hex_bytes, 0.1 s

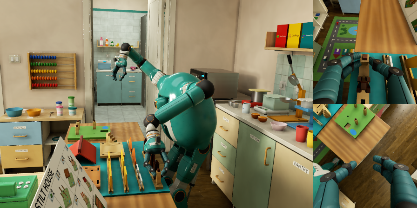R -268 257 2007, -20 93 -32, -82 2 57, 38, tips 0 -28 145, 12 27 147, -12 27 146. L 22 514 1050, 15 72 -68, -98 2 -19, 12, tips 0 14 144, 12 -15 146, -12 -15 146. Base. Camera 578, 1 21 98, 100 -3 0

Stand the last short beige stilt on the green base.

800800800800800800B3080080080080080080080080080088880A772800800800FFF800800800800800800800800800800800800
